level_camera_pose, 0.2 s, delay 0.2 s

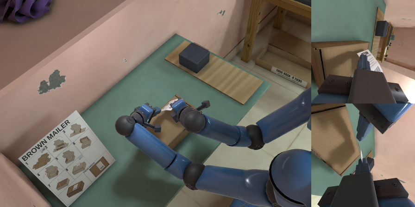R -21 1010 703, -29 60 74, -46 -77 44, 0. L -101 1051 712, 46 59 66, 47 -80 37, 0. Base. Camera 1195, -8 81 58, 99 10 0
R495752426471560574454423544000 L475763428546559566547420537000 B500500500

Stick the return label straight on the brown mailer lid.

R495761425472560575454423544001 L468764423547559566548420537000
